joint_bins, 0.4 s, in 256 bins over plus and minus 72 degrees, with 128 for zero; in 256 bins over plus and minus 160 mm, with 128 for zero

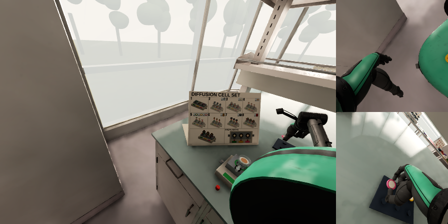R joints -16 56 68 57 26 -66 23, 142 -886 902, 0 -1 -100, 7 -100 1, 16, tips 17 25 106, 17 68 108, 6 44 67, -10 40 59, -21 40 54. L joints -25 9 0 60 3 0 -4, 131 312 419, -13 16 -98, -99 7 14, 96, tips 15 12 123, 21 -106 124, 4 -106 125, -13 -107 122, -28 -104 102. Torso joints 269. Base. Head -32 28. Camera 121 -49 1343, 70 -47 -54, -53 -85 5

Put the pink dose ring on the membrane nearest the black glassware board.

125 126 127 158 128 105 141 4 128 128 128 128 128 128 128 129 127 128 128 128 128 129 127 128 128 128 127 128 128 128 255 128 128 128 128 128 128 128 128 128 128 128 128 128 128 128 129 128 128 128 128 128
